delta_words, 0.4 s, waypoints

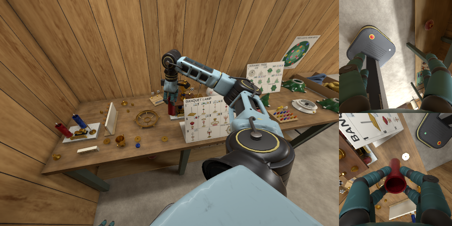R 9 396 488, 0 100 -1, -32 -1 -95, 14, tips 19 -15 129, 19 15 130, -19 14 130, -19 -15 130. L -254 665 -57, 21 92 33, 4 -34 94, 112, tips 19 66 131, 19 -66 131, -19 -66 131, -19 66 131. Base. Head -42 45. Camera 1458, 0 71 71, 100 0 0

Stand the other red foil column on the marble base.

R left 6 up 3 away 2 tipaway 0 close 14t499508497i500484493m500485494r500517493 L right 0 B500500500
